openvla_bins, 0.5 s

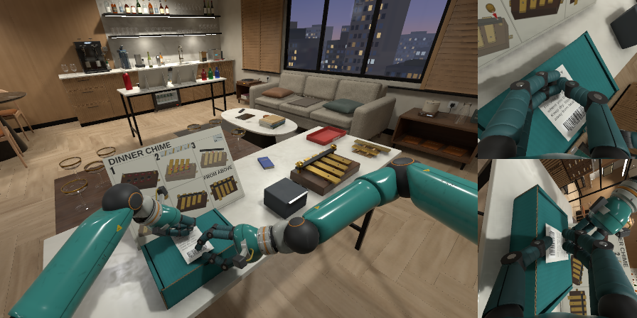R -82 222 528, -90 27 33, -32 -94 -10, 14, tips 0 -16 145, 12 15 146, -12 15 146. L -150 199 617, 34 49 80, 93 -28 -23, 0, tips 0 8 144, 12 -4 146, -12 0 142. Base. Camera 1366, -4 -87 -49

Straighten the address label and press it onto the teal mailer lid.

141 127 121 128 128 128 29 128 128 128 128 128 128 128 128 128 126 131 121 128 128 128 0 128 128 128 128 128 128 128 128 128 128 128 128
